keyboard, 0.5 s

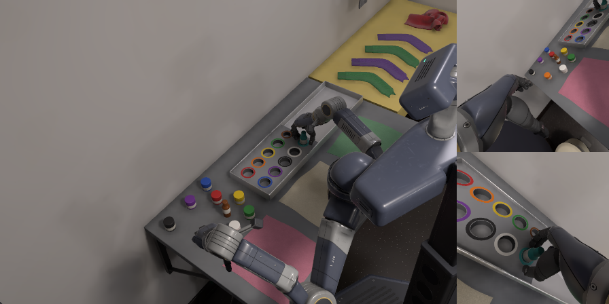R 148 1362 1342, 1 100 0, -76 1 65, 46, tips 15 16 124, 24 77 125, 6 77 125, -10 41 61, -22 41 55. L -151 1151 726, 0 100 0, 48 0 -88, 96, tips 15 12 123, 21 -106 124, 4 -106 125, -13 -107 122, -28 -104 102. Base. Camera 2207, -8 72 69, 99 11 0

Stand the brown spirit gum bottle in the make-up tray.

R> a1 r6 middle 1 0 0 ring 0 1 3 little 0 -1 1
